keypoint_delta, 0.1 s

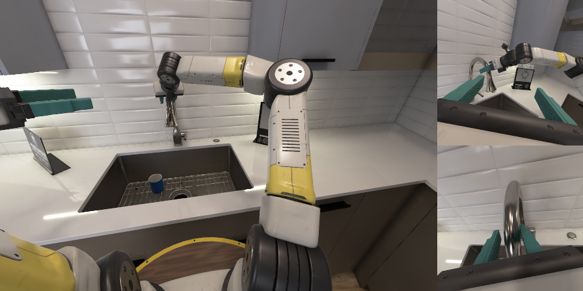R -238 179 773, -34 55 77, 92 0 40, 42. L -347 91 406, 62 7 78, 78 6 -62, 110. Camera 1429, 0 48 88, 100 0 0

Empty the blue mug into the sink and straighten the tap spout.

R509498486463500485537500517 L500500500500500500501500500
